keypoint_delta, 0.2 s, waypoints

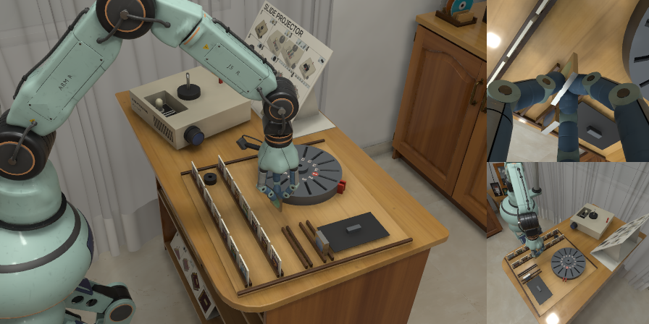R 80 812 931, 2 100 -1, 85 -1 53, 2, tips 0 -11 146, 6 5 145, -7 5 145. Base. Camera 918, 0 61 79, 100 0 0

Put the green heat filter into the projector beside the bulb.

R469494543507500500496500500t500511494i489493493m511493493
